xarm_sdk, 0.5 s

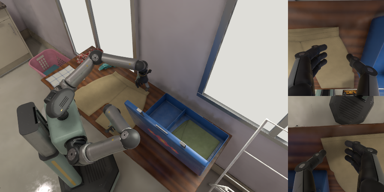R 343 -72 72, 0 0 -100, -46 89 0, 49, tips 0 -36 144, 23 31 146, 0 31 146, -23 31 146. L 647 174 139, 0 0 -100, 34 -94 0, 52, tips 0 38 145, 23 -32 147, 0 -32 147, -23 -32 147. Base. Camera 217 -802 1452, 25 55 -80, 91 -41 0
right.set_servo_cartesian([343.2, -71.6, 71.9, -179.9, -0.3, -152.8])
right.set_gripper_position(332)
right.move_thumb(0.0, -35.6, 144.3)
right.move_index(23.0, 31.3, 146.2)
right.move_middle(0.0, 31.3, 146.2)
right.move_ring(-23.0, 31.3, 146.2)
left.set_servo_cartesian([647.4, 174.5, 139.1, 179.7, 0.0, 20.1])
left.set_gripper_position(349)
left.move_thumb(0.0, 37.7, 144.7)
left.move_index(23.0, -31.8, 146.6)
left.move_middle(0.0, -31.8, 146.6)
left.move_ring(-23.0, -31.8, 146.6)
base.move(0.0, 0.0, 0.0)

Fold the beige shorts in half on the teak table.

right.set_servo_cartesian([349.9, -78.9, 63.2, -180.0, -0.3, -152.4])
right.set_gripper_position(338)
right.move_thumb(0.0, -34.5, 145.2)
right.move_index(23.0, 33.1, 146.5)
right.move_middle(0.0, 33.1, 146.5)
right.move_ring(-23.0, 33.1, 146.5)
left.set_servo_cartesian([673.4, 206.1, 89.9, 179.7, -0.2, 25.7])
left.set_gripper_position(336)
left.move_thumb(0.0, 34.5, 144.8)
left.move_index(23.0, -33.1, 146.7)
left.move_middle(0.0, -33.1, 146.7)
left.move_ring(-23.0, -33.1, 146.7)
base.move(0.0, 0.1, 0.0)
